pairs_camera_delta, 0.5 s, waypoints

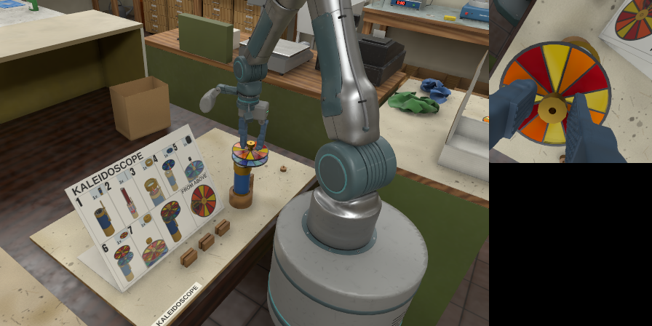R 4 -60 1194, -5 83 56, -96 -20 20, 35. Camera 849, 5 -82 -57

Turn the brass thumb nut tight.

position x=+6 y=+10 z=-15 rotation rx=+3.7 ry=-57.3 rz=-38.8
